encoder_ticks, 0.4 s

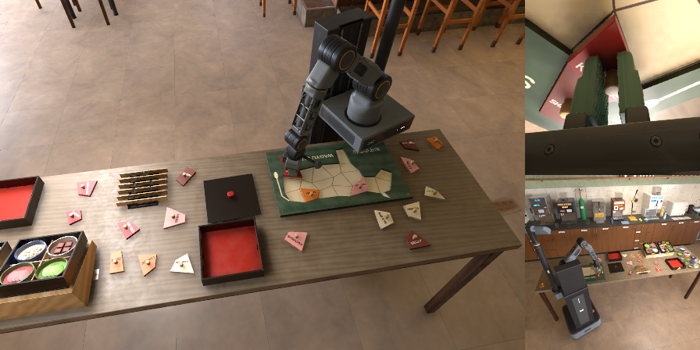R joints 85 42 120 0 19 -127, 92 -373 32, 0 1 -100, 67 -74 0, 13. Torso joints 564. Base. Camera 843 -962 1148, -55 32 -77, 51 86 0
3016,2522,3413,2048,2261,603,13,564,0,0,2048

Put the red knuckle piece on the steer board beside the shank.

3019,2541,3406,2049,2248,598,0,564,0,0,2048
